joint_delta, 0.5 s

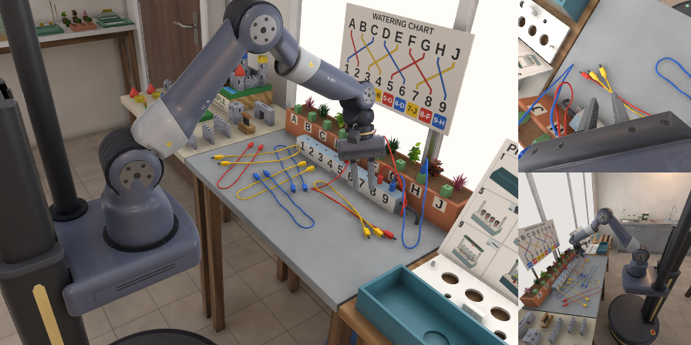R joints 9 52 68 -24 64 -50, 581 -164 920, -9 -36 -93, -80 58 -15, 26. Torso joints 518. Base. Camera -159 -787 1532, 48 70 -53, 83 -55 1

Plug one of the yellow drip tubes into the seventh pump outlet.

R440638359354713495500 B500500500
